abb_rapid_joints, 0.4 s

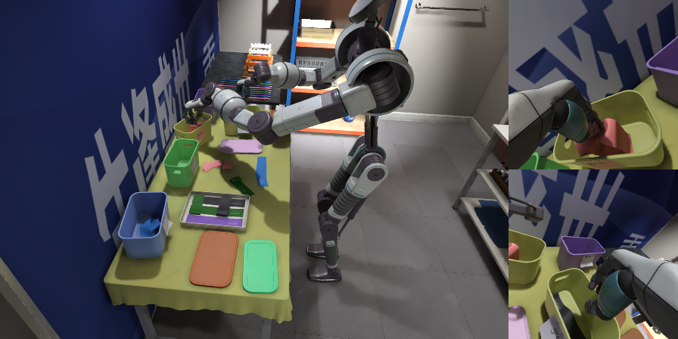R joints 26 48 -21 123 11 -99 78, 595 -380 212, 10 -1 -99, 67 -74 8, 22, tips 21 37 153, 30 79 155, 6 80 155. L joints 70 -1 -69 60 16 -63 55, 852 -213 147, 13 1 -99, -98 13 -12, 0, tips 20 -50 153, 31 -64 155, 6 -64 151. Torso joints 548. Base. Camera 384 1386 1125, 6 -78 -63, -100 -9 2
T_ROB_R: MoveAbsJ [25.6,47.8,-21.2,122.9,11.5,-99.5,78.0], vmax, fine, tool0;
T_ROB_R: g_MoveTo 22.4;
T_ROB_R: Set_thumb [21.4,36.6,153.2];
T_ROB_R: Set_index [29.9,79.0,154.6];
T_ROB_R: Set_middle [6.1,79.7,154.8];
T_ROB_L: MoveAbsJ [69.9,-1.4,-68.8,59.5,16.2,-63.0,55.4], vmax, fine, tool0;
T_ROB_L: g_MoveTo 0.0;
T_ROB_L: Set_thumb [20.2,-50.0,152.9];
T_ROB_L: Set_index [30.9,-63.6,155.3];
T_ROB_L: Set_middle [6.4,-63.7,151.4];
Set_torso [548.4];
Set_base [0.0,0.0,0.0];

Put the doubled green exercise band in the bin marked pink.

T_ROB_R: MoveAbsJ [25.6,47.8,-21.1,123.0,11.5,-99.5,78.0], vmax, fine, tool0;
T_ROB_R: g_MoveTo 22.0;
T_ROB_R: Set_thumb [21.6,37.0,153.6];
T_ROB_R: Set_middle [6.1,79.6,154.8];
T_ROB_L: MoveAbsJ [70.2,-1.7,-71.1,57.2,17.6,-60.9,56.5], vmax, fine, tool0;
T_ROB_L: g_MoveTo 24.2;
T_ROB_L: Set_thumb [21.4,-34.1,153.2];
T_ROB_L: Set_index [29.1,-82.3,154.4];
T_ROB_L: Set_middle [6.1,-81.4,154.9];
Set_base [0.0,-0.1,0.0];
